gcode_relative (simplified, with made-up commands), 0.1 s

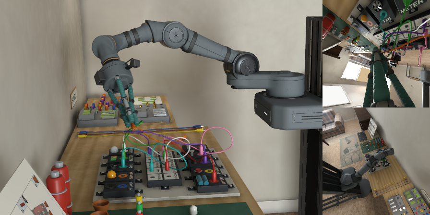R 614 250 175, -26 66 -71, -4 -74 -67, 15. Camera 596 1640 515, -5 -98 -21, -100 6 -3

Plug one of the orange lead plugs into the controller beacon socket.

G91 G1 X-5.6 Y6.6 Z-1.3 A-3.1 B0.0 C2.7 S0.0
